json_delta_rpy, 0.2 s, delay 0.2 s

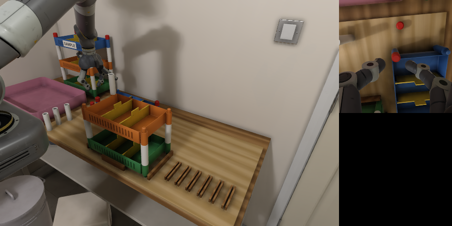R 629 322 975, 7 11 -99, 99 -14 5, 38, tips 0 -32 176, 30 122 160, 0 29 178, -30 122 159. Camera -60 -571 1422, 74 45 -50, 53 -85 3

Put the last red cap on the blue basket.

{"arm": {"position": {"x": 9.0, "y": 25.2, "z": -29.5}, "rotation": {"roll": 0.4, "pitch": -0.3, "yaw": -0.9}}}
